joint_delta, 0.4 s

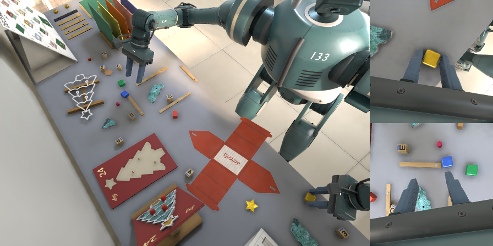R joints -2 64 27 119 -111 93 11, 418 -443 101, 51 5 -86, 8 -100 -1, 46. L joints 68 92 -79 129 -78 57 -40, 342 279 25, 18 -47 -87, -94 -34 -1, 30. Torso joints 278. Base. Camera 713 161 816, -33 -38 -86, -69 73 -6

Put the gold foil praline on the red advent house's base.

R465476533453477485441500 L498500498500498497500494 B500500500
